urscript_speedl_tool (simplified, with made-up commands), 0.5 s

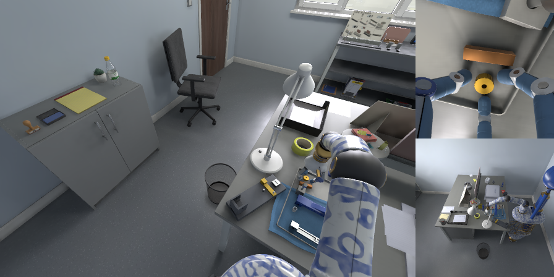R 478 745 463, 1 100 -1, -69 1 73, 38, tips 0 -27 147, 23 13 147, -23 13 146. Base. Head 31 46. Camera 763, 0 72 70, 100 0 0

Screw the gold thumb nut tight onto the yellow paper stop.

speedl(in_tool([0.000, 0.000, 0.002, 0.00, 0.00, 0.00]), a=5)
rq_move(215)
set_thumb([0.000, 0.008, -0.002])
set_index([-0.009, -0.005, -0.003])
set_middle([0.009, -0.004, -0.003])
set_base([0.000, 0.000, 0.000])
set_head([0.00, 0.00])
